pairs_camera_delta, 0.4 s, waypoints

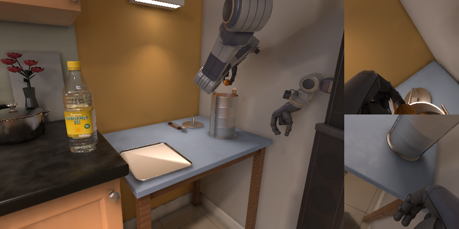R 479 78 848, 8 99 11, -41 -7 91, 25, tips 15 26 124, 23 67 125, 6 67 125, -10 40 66, -21 39 59. L 301 -180 1065, -2 92 39, 53 34 -78, 18, tips 15 -23 124, 15 -69 126, 7 -44 67, -10 -41 59, -22 -40 53. Base. Camera 403, 0 -97 -26

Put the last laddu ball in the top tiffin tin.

R: position x=-1 y=+0 z=+0 rotation rx=-0.1 ry=+0.0 rz=-0.3 grip=+1 thumb thumb_x=+0 thumb_y=+0 thumb_z=+0 index index_x=+0 index_y=+2 index_z=+0 middle middle_x=+0 middle_y=+0 middle_z=+0 ring ring_x=+0 ring_y=+0 ring_z=-1 little little_x=+0 little_y=+0 little_z=+0 | L: position x=+26 y=+41 z=+14 rotation rx=-1.9 ry=+0.4 rz=-1.3 grip=-14 thumb thumb_x=+0 thumb_y=-6 thumb_z=-1 index index_x=+1 index_y=+6 index_z=-1 middle middle_x=+0 middle_y=+0 middle_z=+0 ring ring_x=+0 ring_y=+1 ring_z=+1 little little_x=+0 little_y=+0 little_z=+0 | base forward=+0 left=+1 turn_left=+0.0
